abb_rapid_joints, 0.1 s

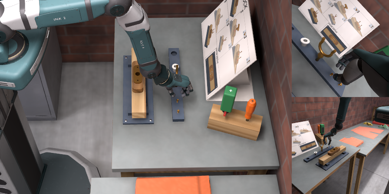R joints -19 78 91 -26 0, 585 199 74, 0 0 -100, 95 33 0, 21, tips 15 29 124, 24 65 125, 7 66 125. Torso joints 966. Camera 625 -888 1603, -9 56 -82, 99 15 0
MoveAbsJ [-19.2,78.1,90.5,-25.9,0.1], vmax, fine, tool0;
g_MoveTo 20.9;
Set_thumb [15.0,29.3,123.5];
Set_index [24.0,65.0,124.9];
Set_middle [6.6,65.5,124.7];
Set_torso [965.7];

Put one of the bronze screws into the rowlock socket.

g_MoveTo 23.6;
Set_thumb [14.6,27.3,123.8];
Set_index [24.1,65.8,125.1];
Set_middle [6.6,66.3,124.9];
